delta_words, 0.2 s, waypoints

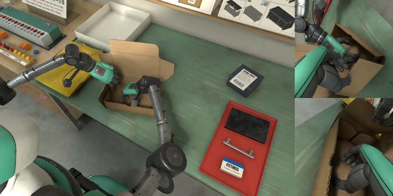R -124 820 533, 0 100 0, -87 -1 49, 46, tips 15 18 124, 21 80 126, 4 79 125, -13 77 121, -27 79 109. L -218 696 560, -3 91 42, -91 -20 37, 18, tips 15 -29 124, 21 -61 125, 4 -62 126, -13 -62 122, -27 -64 109. Base. Camera 838, -5 83 56, 100 6 0

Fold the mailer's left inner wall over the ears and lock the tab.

R right 7 down 4 near 3 tipaway 0 open 16t499487501i500503500m500502501r501500500l499500500 L left 14 up 14 away 6 tipnear 6 ccw 2 tipright 6 open 19t500511500i500488500m500488500r500488500l500488500 B500500500
